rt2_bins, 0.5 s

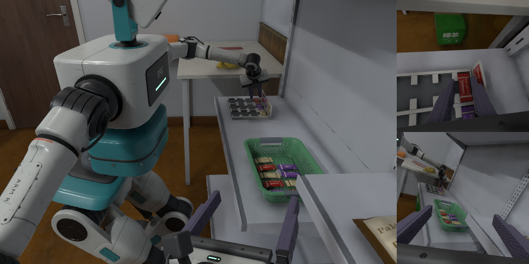R 399 -338 250, 30 95 -7, 92 -27 27, 128. L 449 672 46, 14 55 -83, 95 15 26, 32. Base. Camera 364 -694 589, -14 86 -50, 99 16 -1

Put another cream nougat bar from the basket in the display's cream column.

0 128 128 128 128 128 128 0 127 49 155 127 135 80 191 128 128 128
